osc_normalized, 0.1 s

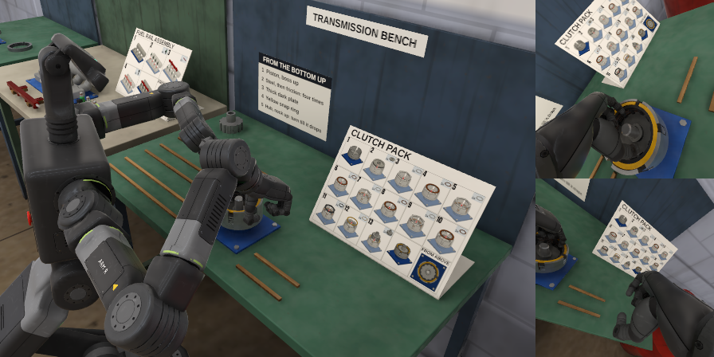R 378 -344 1089, 0 1 -100, 99 17 0, 20, tips 17 22 107, 17 71 108, 6 44 74, -10 41 66, -21 39 60. L 427 -75 955, 0 -1 -100, -96 29 0, 43, tips 15 -7 125, 15 -88 126, 7 -43 73, -10 -40 65, -21 -39 59. Base. Camera 25 -1057 1713, 37 75 -55, 90 -43 2

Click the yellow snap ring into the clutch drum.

[0.000, 0.000, 0.000, 0.000, 0.000, 0.000, 0.57, 0.000, 0.000, 0.000, 0.000, 0.000, 0.000, 0.000, 0.000, 0.000, 0.000, 0.000, 0.000, 0.000, 0.000, 0.000, 0.000, 0.000, 0.000, 0.000, 0.000, 0.000, 0.04, 0.001, -0.016, 0.002, 0.003, 0.014, -0.005, 0.000, 0.000, 0.000, 0.000, 0.000, 0.000, 0.000, 0.000, 0.000, 0.000, 0.000, 0.000]
